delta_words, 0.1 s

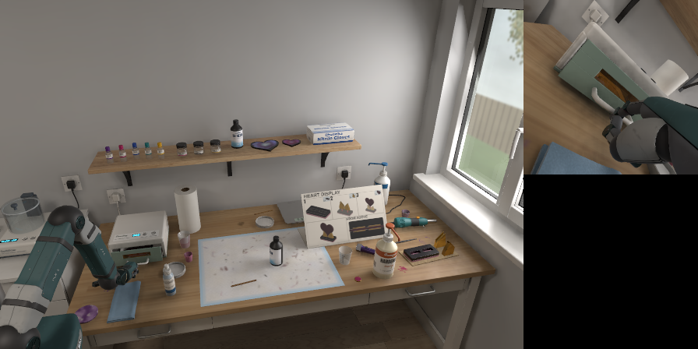R -575 1109 1231, 5 95 32, 13 -32 94, 0, tips 32 78 94, 29 110 121, 5 40 64. Base. Camera 1121, -1 45 89, 100 2 0

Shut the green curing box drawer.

R left 2 away 9 tipaway 1t500500500i500501500m500499501 B500500500
